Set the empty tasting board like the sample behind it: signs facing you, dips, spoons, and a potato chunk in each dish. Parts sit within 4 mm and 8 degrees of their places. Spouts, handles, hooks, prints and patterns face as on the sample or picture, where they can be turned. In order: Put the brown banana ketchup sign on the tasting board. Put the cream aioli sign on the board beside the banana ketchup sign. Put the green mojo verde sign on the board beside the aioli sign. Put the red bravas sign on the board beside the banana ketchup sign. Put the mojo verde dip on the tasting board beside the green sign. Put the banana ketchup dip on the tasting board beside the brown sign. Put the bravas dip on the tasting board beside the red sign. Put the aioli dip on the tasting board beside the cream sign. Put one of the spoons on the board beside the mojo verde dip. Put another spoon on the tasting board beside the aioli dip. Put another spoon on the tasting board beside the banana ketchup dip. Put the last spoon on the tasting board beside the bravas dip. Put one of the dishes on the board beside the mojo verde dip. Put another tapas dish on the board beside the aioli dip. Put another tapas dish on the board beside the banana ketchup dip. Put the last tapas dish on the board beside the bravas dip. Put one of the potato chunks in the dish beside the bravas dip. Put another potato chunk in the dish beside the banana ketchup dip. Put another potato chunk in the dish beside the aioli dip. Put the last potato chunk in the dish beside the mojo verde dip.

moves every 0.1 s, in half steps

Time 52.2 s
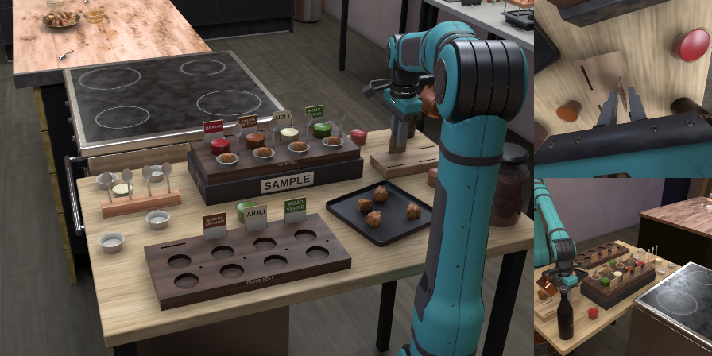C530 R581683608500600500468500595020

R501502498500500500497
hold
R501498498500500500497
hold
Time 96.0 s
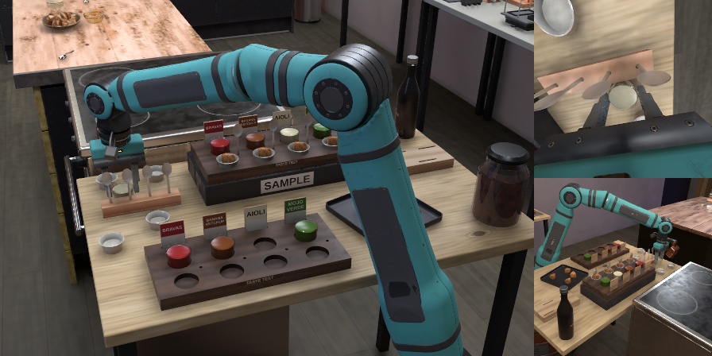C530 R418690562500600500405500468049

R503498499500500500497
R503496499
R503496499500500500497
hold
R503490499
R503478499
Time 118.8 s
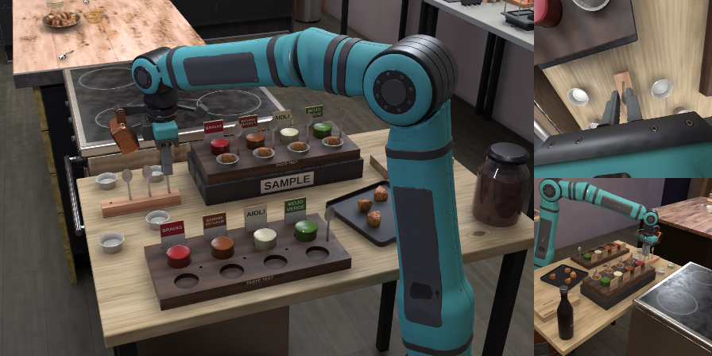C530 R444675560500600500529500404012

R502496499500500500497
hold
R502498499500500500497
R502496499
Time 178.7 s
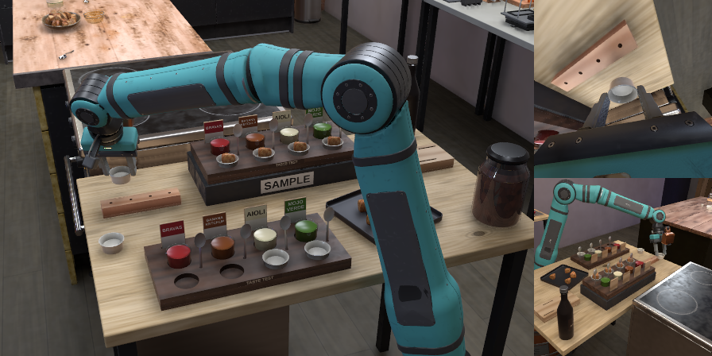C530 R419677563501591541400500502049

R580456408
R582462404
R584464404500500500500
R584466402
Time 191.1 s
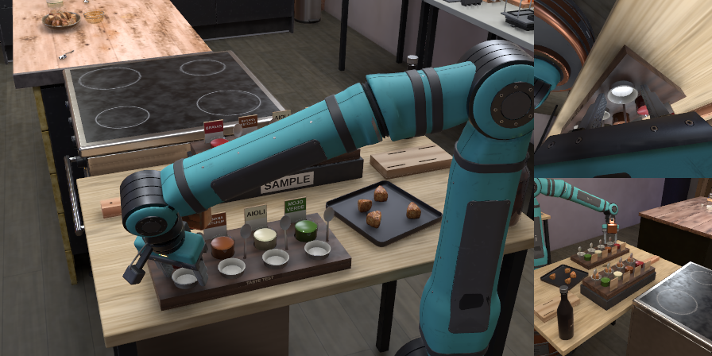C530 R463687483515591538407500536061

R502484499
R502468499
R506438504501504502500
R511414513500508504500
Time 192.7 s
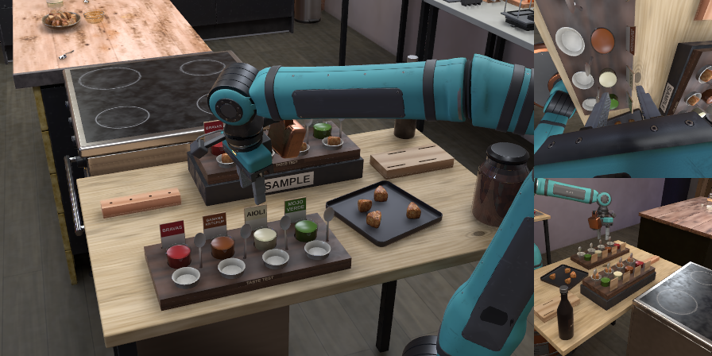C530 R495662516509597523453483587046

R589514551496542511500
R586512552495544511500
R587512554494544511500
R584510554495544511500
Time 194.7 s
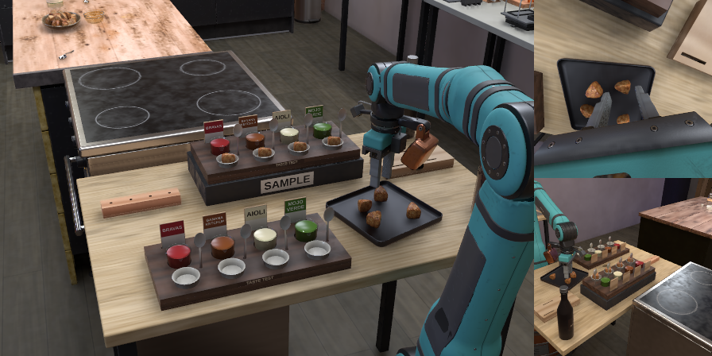C530 R563683561500600500561500579043

R500502500500500500500
hold
hold
R500504497
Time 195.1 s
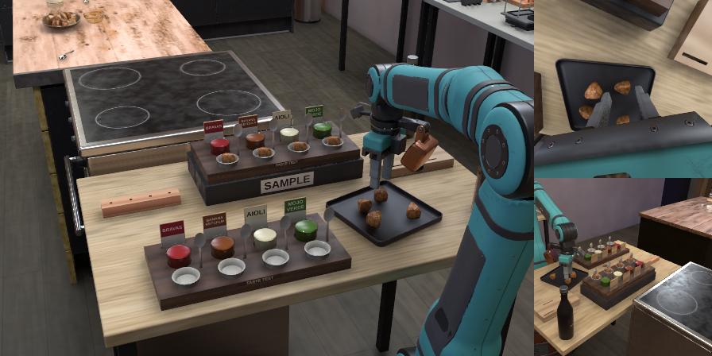C530 R563683561500600500561500579043

R500512497500502500500
R502522499
R502530499500502500500
R502528499
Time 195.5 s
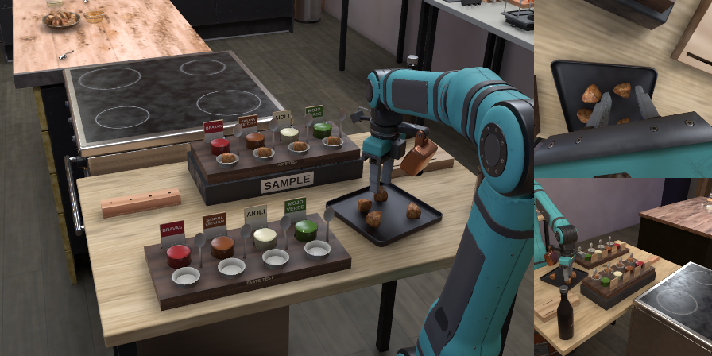C530 R563687561500600500562500578043

R500522497
R500512497
R500506497
hold
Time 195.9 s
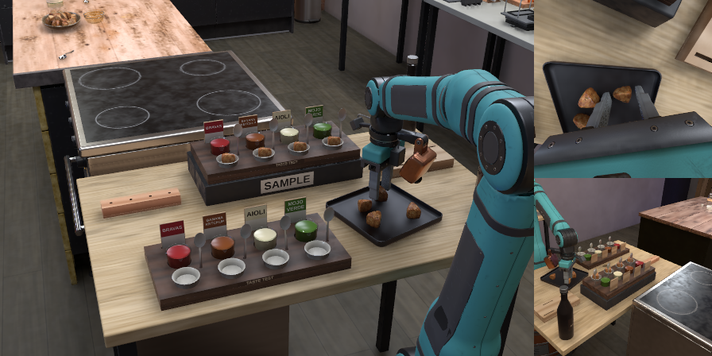C530 R563691561500600500562500578043

hold
R500498500500500500488
hold
hold
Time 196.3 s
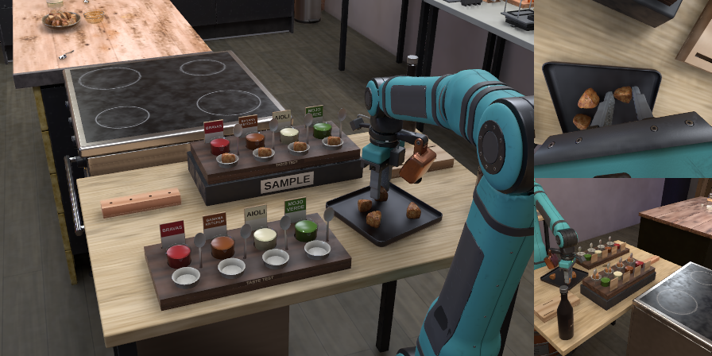C530 R563691561500600499562500578032

hold
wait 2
R500484497
R500468497
R494438492500494500500
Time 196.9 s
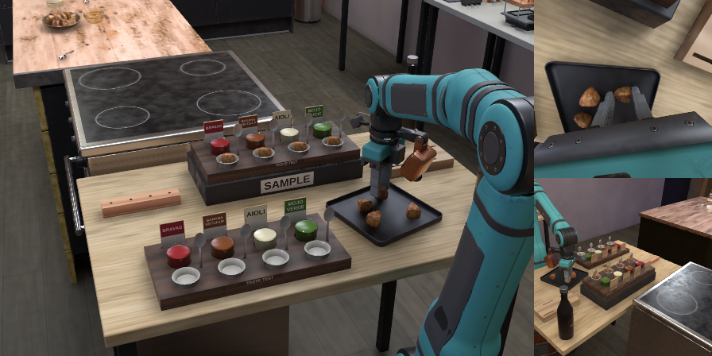C530 R563688561500600499562500578031

R485416484500486500500
R468410469500474500500
R456418458500464500500
R449436450500458500500
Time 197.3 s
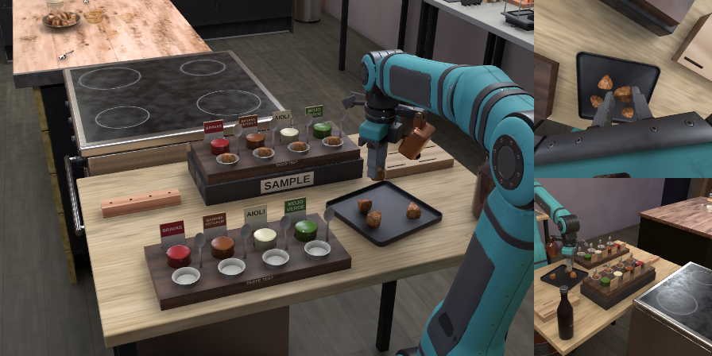C530 R558674557500600500551500586031

R446454448500456500500
R446468446501454502500
R445478447501454502500
R446484446499454503500
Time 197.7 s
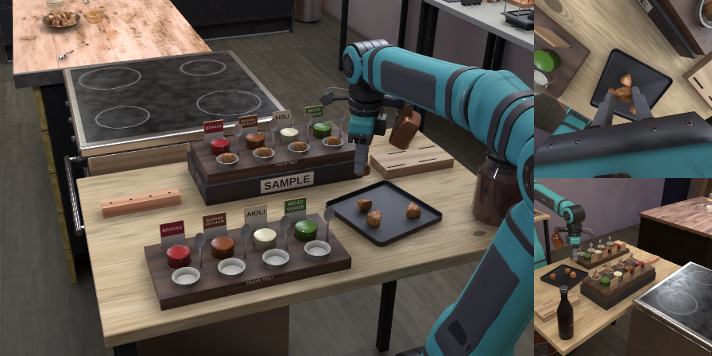C530 R548667548501600500524499597031

R443486446498454500500
R444488447498454500500
R442488446500454500500
R444490446500456502500
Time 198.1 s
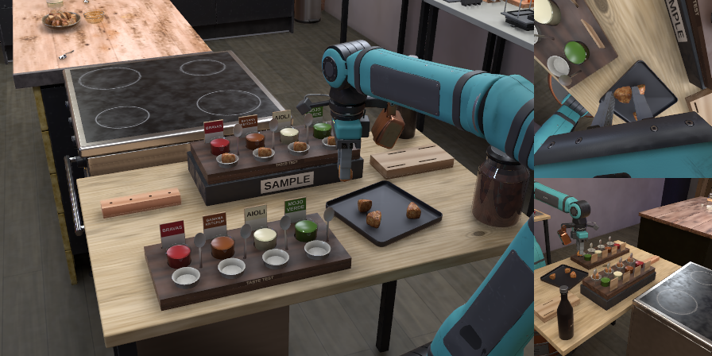C530 R538665538501600500496500600031

R442490445500456502500
R442490445500454502500
R443490447500454502500
R442490445499454502500
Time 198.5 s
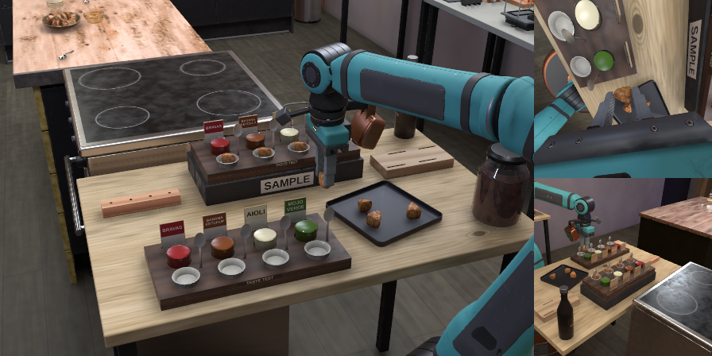C530 R527663528501600501467500594031

R442488446499454502500
R443488445497454501500
R443488446498454499500
R442492445500456500500
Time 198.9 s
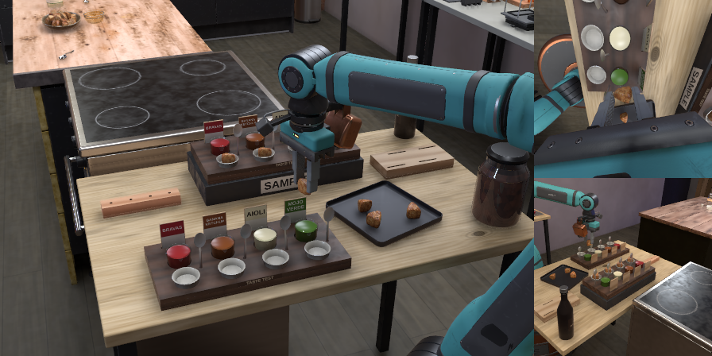C530 R517661519501600500442500581031

R443492446499454502500
R444494445499454502500
R442494444499454501500
R442496444499456501500
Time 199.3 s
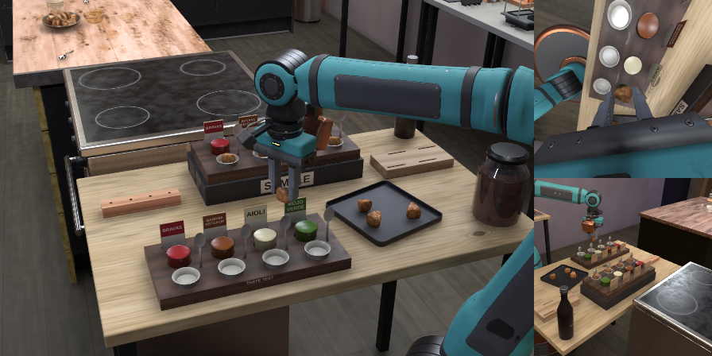C530 R506660509501600501421500561031

R442496444498456501500
R442498445498454501500
R442498443500454500500
R443500445500454500500
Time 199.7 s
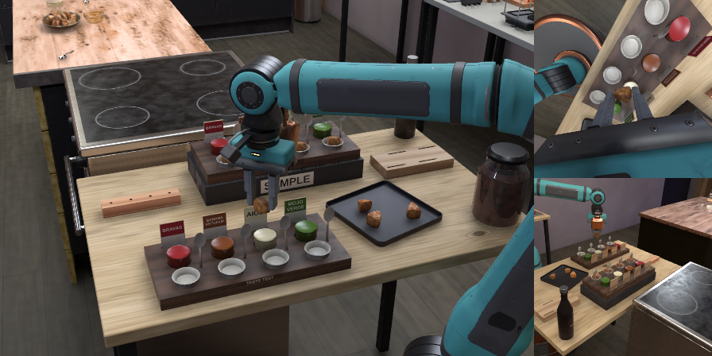C530 R496659499501600501407500536031

R442502445498456501500
R440506447498456501500
R439508448498454500500
R437510449500454502500
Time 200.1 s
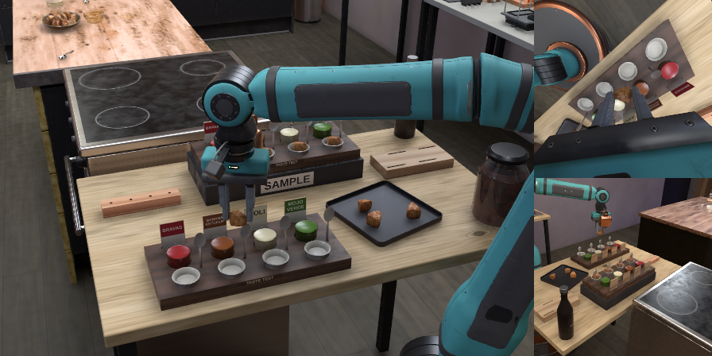C530 R485660489501600501400501508031

R436514453500454502500
R430524456500456500500
R424536463498458500500
R426554478498464500500
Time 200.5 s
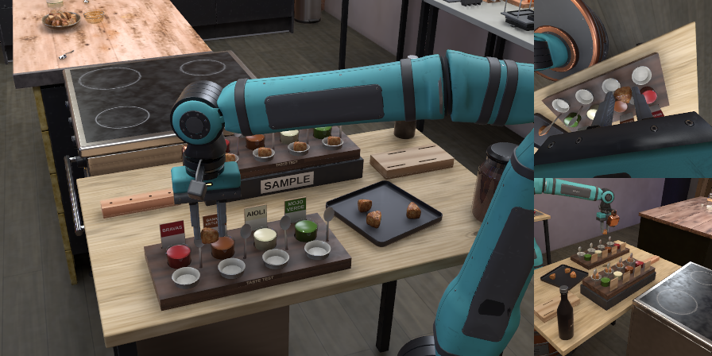C530 R472665481501600501402501479031

R434566492500474502500
R458562501499486502500
R479546502499494502500
R497524501
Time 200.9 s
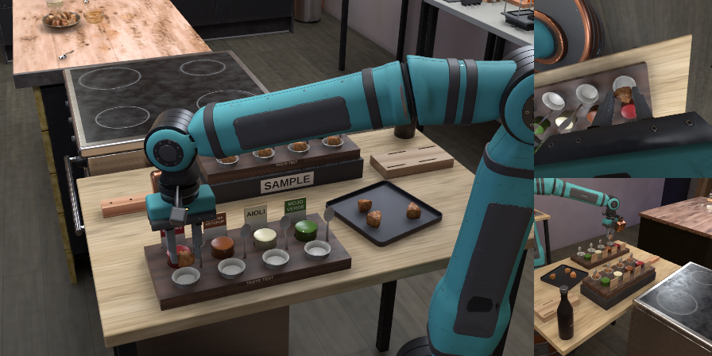C530 R463676481501600501405501468031

hold
R502500501
hold
hold
R503502499
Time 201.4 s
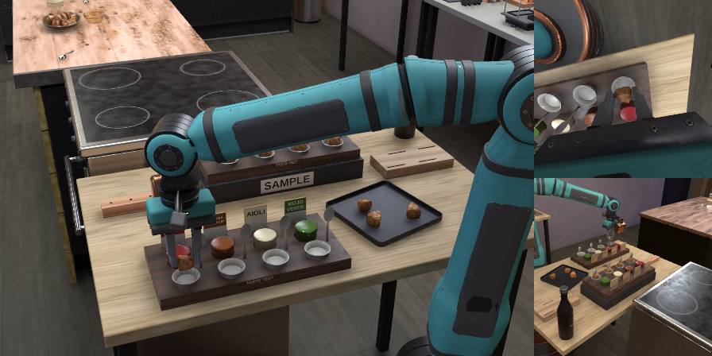C530 R463677481500600500405500467031

R503508499
R502518501
R502524501
R502528501
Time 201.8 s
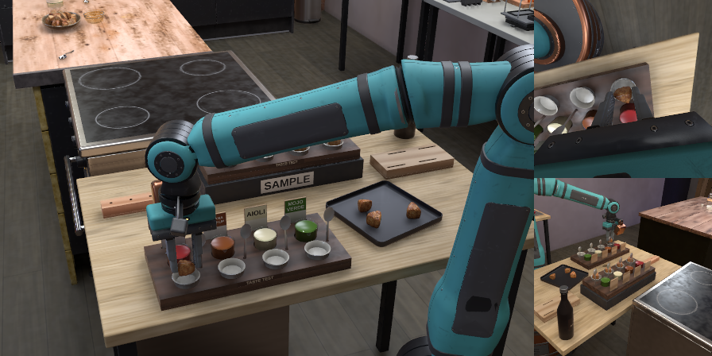C530 R463681481500600500405500467031

R503526499
R503520499
R503514499
hold
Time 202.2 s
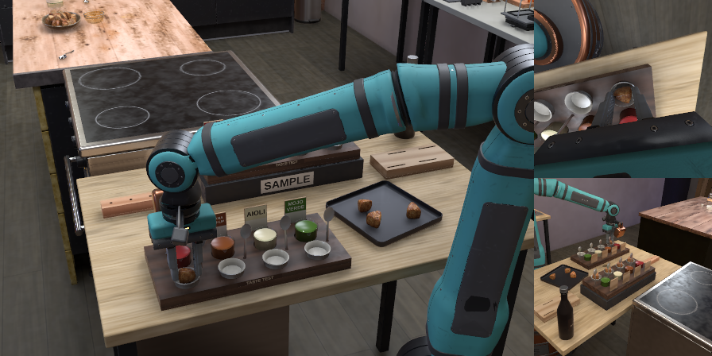C530 R463685481500600500405500467031

R503502499
hold
hold
R503498499500500500509
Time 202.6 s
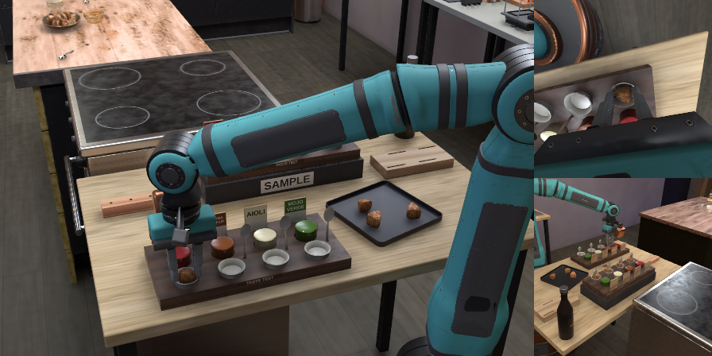C530 R463685481500600501405500468031

hold
hold
hold
hold
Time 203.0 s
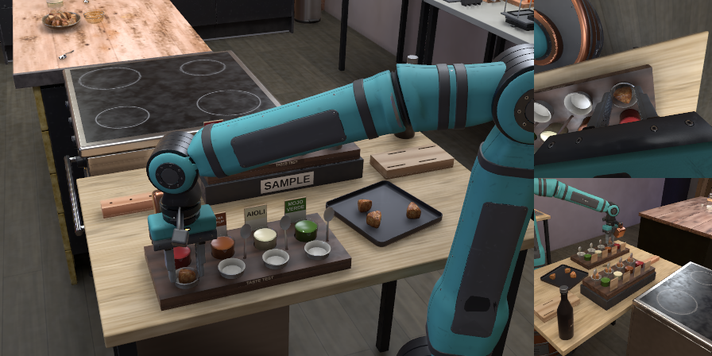C530 R463685481500600500405500467040

hold
R502484501
R504466499
R512442502500502500500
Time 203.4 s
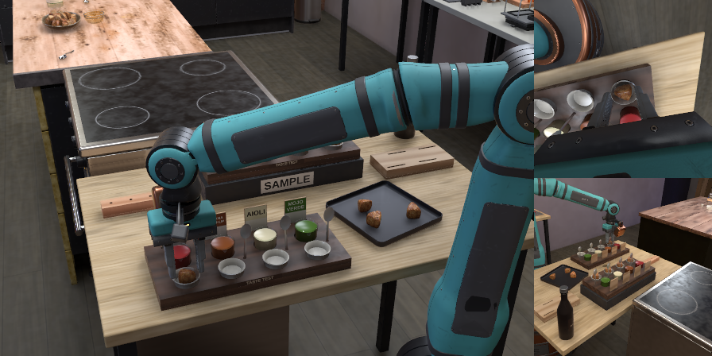C530 R463682481500600500405500468040

R525426502500506500500
R554422510501516498500
R581430516499528497500
R594444522499538496500
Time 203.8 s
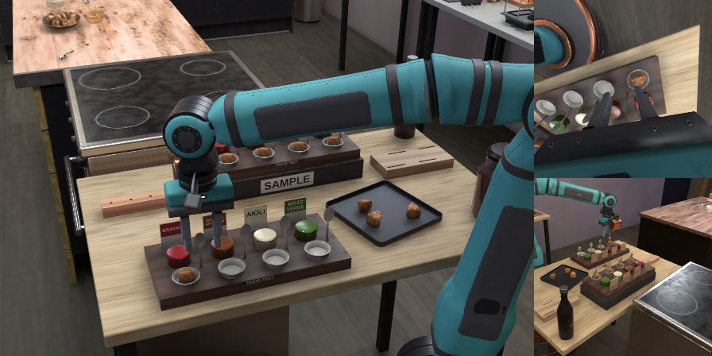C530 R473669483501600500402501479040

R591460522499542496500
R583470527501544496500
R579478531500546496500
R577482535500546494500
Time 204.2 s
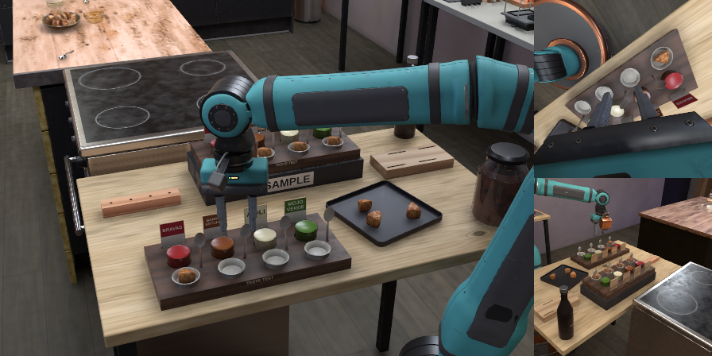C530 R489664489503600499400503507040

R578486539500546494500
R575490542501544494500
R576492545503544493500
R574496545502546493500
